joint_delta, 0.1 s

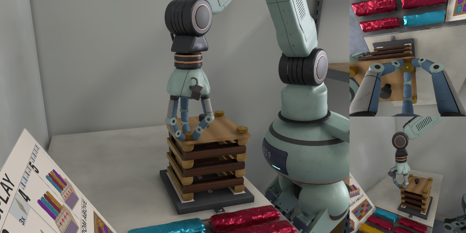R joints -27 20 95 -5 57 66, 434 227 194, 0 0 -100, 80 -60 -1, 20, tips 0 -18 146, 16 8 146, -16 9 146. Torso joints 248. Base. Camera 637 850 444, -25 -92 -31, -96 27 0

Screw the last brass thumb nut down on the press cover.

R501499499500500774485t500521488i472486480m527485481 B500500500
